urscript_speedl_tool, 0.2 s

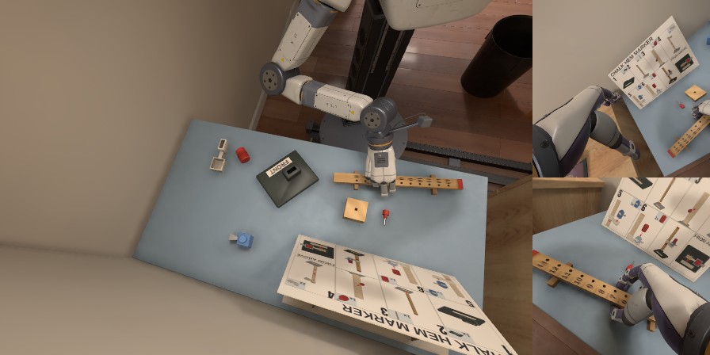R 261 789 269, 28 96 -3, -11 1 -99, 39, tips 15 20 124, 23 73 125, 6 75 125, -10 40 66, -21 39 59. L 417 437 179, 0 100 0, 37 0 93, 96, tips 15 12 123, 21 -106 124, 4 -106 125, -13 -107 122, -28 -104 102. Base. Camera 1576, -12 93 35, 99 13 0

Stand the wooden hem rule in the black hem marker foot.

speedl(in_tool([-0.002, 0.002, 0.006, 0.00, 0.00, 0.00]), a=5) # right
rq_move(168) # right
set_thumb([0.000, 0.010, 0.000]) # right
set_index([0.000, -0.024, 0.000]) # right
set_middle([0.000, -0.019, 0.000]) # right
set_ring([0.000, 0.000, 0.000]) # right
set_little([0.000, 0.000, 0.000]) # right
speedl(in_tool([0.000, 0.000, 0.000, 0.00, 0.00, 0.00]), a=5) # left
rq_move(0) # left
set_thumb([0.000, 0.000, 0.000]) # left
set_index([0.000, 0.000, 0.000]) # left
set_middle([0.000, 0.000, 0.000]) # left
set_ring([0.000, 0.000, 0.000]) # left
set_little([0.000, 0.000, 0.000]) # left
set_base([0.000, 0.000, 0.00])
